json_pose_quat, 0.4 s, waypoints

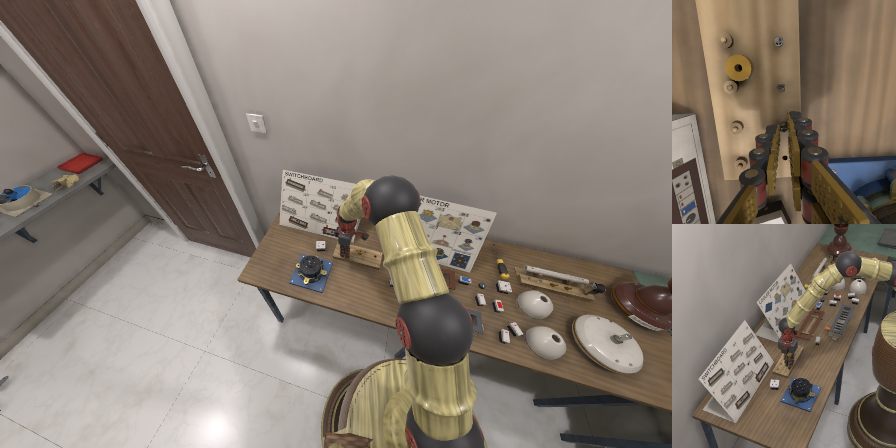R 640 193 49, -1 0 -100, -97 22 0, 8. Base. Camera 57 200 958, 64 4 -77, 7 -100 0
{"arm": {"position": [0.640, 0.193, 0.049], "rotation": [0.003, 0.624, -0.782, 0.000], "gripper": 0.008}, "base": [0.000, 0.000, 0.000]}

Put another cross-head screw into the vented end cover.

{"arm": {"position": [0.636, 0.199, 0.117], "gripper": 0.000}}
